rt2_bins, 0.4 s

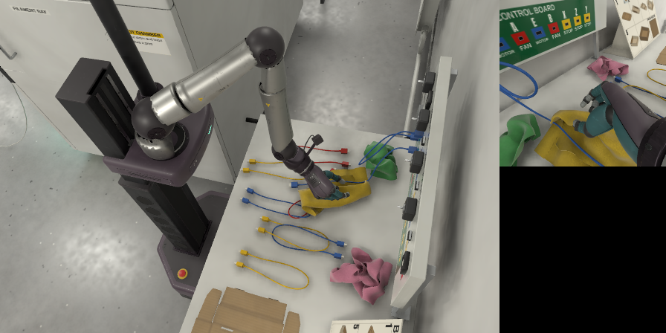R 569 93 69, 62 35 -70, 49 -87 0, 17, tips 15 24 125, 15 69 125, 7 43 74, -10 40 66, -22 39 60. Base. Camera 635 -531 1276, -27 45 -85, 94 30 -14

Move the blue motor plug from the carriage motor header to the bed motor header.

0 134 131 124 128 128 130 192 128 123 128 128 133 128 128 128 128 128 128 128 128 128 128 128 128 128
